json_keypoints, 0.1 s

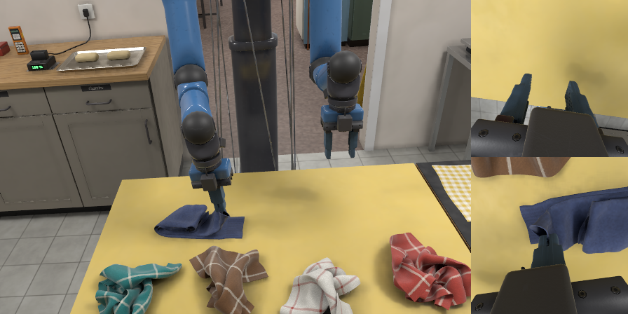R 562 -113 874, 2 13 -99, -10 -99 -13, 2. L 468 200 951, 8 0 -100, -1 -100 0, 50. Base. Camera 1391 -22 1547, -84 -4 -54, 0 100 -7
{"right": {"points": [559.2, -128.7, 993.3, 562.9, -102.5, 875.8, 560.6, -124.2, 872.9]}, "left": {"points": [458.4, 200.2, 1070.9, 468.2, 165.1, 951.4, 468.8, 234.8, 951.3]}, "base": [0.0, 0.0, 0.000]}

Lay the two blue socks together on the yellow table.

{"right": {"points": [555.8, -162.4, 996.9, 561.0, -123.2, 883.2, 558.6, -142.4, 878.2]}, "left": {"points": [458.3, 199.9, 1070.9, 468.1, 164.8, 951.4, 468.7, 234.6, 951.3]}, "base": [0.0, -0.2, 0.000]}
